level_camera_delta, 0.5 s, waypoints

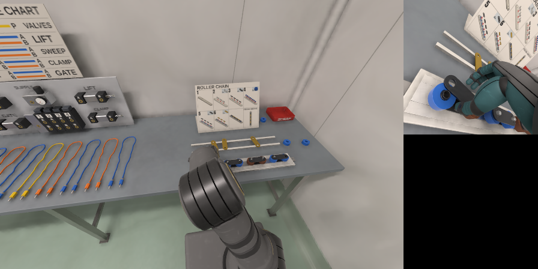R 39 620 458, 0 100 0, 21 0 98, 38, tips 13 14 105, 18 65 106, 3 65 105. Base. Head -8 43. Camera 669, 0 68 73, 100 0 0

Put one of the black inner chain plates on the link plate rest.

R499503501500500500495t500505500i500495500m500496500
